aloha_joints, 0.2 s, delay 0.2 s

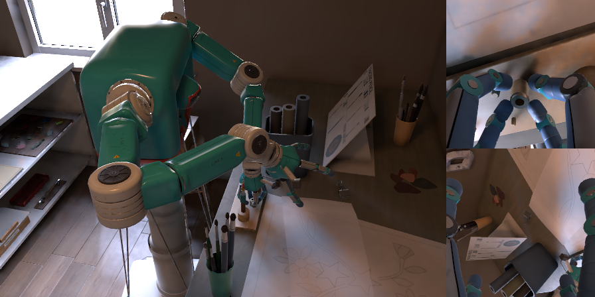R joints 31 92 -28 127 79 -45 -109, 458 -326 371, 61 36 -70, -78 43 -46, 126, tips 0 -73 123, 72 0 123, 0 73 123, -72 0 123. L joints 65 1 -94 72 -115 70 18, 330 -59 32, 1 1 -100, 30 -95 0, 26, tips 0 19 123, 19 0 123, 0 -20 123, -19 0 123. Torso joints 544. Base. Camera 352 -1133 1031, -9 81 -59, 100 8 -4
[1.138, 0.012, -1.635, 1.261, -2.008, 1.215, 0.319, 0.20, 0.000, 0.019, 0.123, 0.019, 0.000, 0.123, 0.000, -0.020, 0.123, -0.019, 0.000, 0.123, 0.542, 1.608, -0.494, 2.221, 1.385, -0.782, -1.906, 1.00, 0.000, -0.073, 0.123, 0.072, 0.000, 0.123, 0.000, 0.073, 0.123, -0.072, 0.000, 0.123, 0.544, 0.000, 0.000, 0.000]

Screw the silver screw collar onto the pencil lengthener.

[1.138, 0.012, -1.635, 1.262, -2.008, 1.215, 0.320, 0.00, 0.000, 0.012, 0.123, 0.011, 0.000, 0.123, 0.000, -0.011, 0.123, -0.012, 0.000, 0.123, 0.542, 1.608, -0.494, 2.221, 1.384, -0.782, -1.905, 1.00, 0.000, -0.073, 0.123, 0.072, 0.000, 0.123, 0.000, 0.073, 0.124, -0.072, 0.000, 0.123, 0.544, 0.000, 0.000, 0.000]
